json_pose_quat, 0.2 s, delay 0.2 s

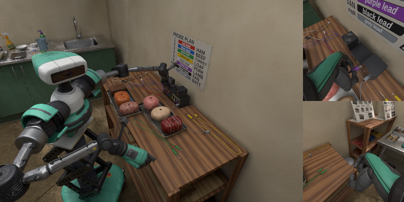R 537 -213 240, 18 56 -81, 94 -35 -3, 11, tips 18 28 106, 18 66 107, 6 44 74, -10 40 66, -21 39 60. L 566 515 174, 48 -9 -87, 38 -88 30, 1, tips 19 -35 106, 19 -56 108, 7 -45 63, -10 -43 56, -22 -42 51. Base. Camera 673 -717 905, -18 80 -57, 98 21 0
{"right": {"position": [0.537, -0.213, 0.240], "rotation": [0.188, -0.783, -0.539, -0.246], "gripper": 0.011, "thumb": [0.018, 0.028, 0.106], "index": [0.018, 0.066, 0.107], "middle": [0.006, 0.044, 0.074], "ring": [-0.010, 0.040, 0.066], "little": [-0.021, 0.039, 0.060]}, "left": {"position": [0.566, 0.515, 0.174], "rotation": [0.102, 0.940, 0.228, 0.232], "gripper": 0.001, "thumb": [0.019, -0.035, 0.106], "index": [0.019, -0.056, 0.108], "middle": [0.007, -0.045, 0.063], "ring": [-0.010, -0.043, 0.056], "little": [-0.022, -0.042, 0.051]}, "base": [0.000, 0.000, 0.000]}

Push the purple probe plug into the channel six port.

{"right": {"position": [0.537, -0.213, 0.239], "ring": [-0.010, 0.041, 0.066]}, "left": {"position": [0.556, 0.486, 0.132], "rotation": [0.117, 0.900, 0.370, 0.199], "thumb": [0.021, -0.046, 0.100], "index": [0.020, -0.046, 0.102], "middle": [0.007, -0.045, 0.062], "ring": [-0.011, -0.043, 0.055], "little": [-0.022, -0.042, 0.050]}}
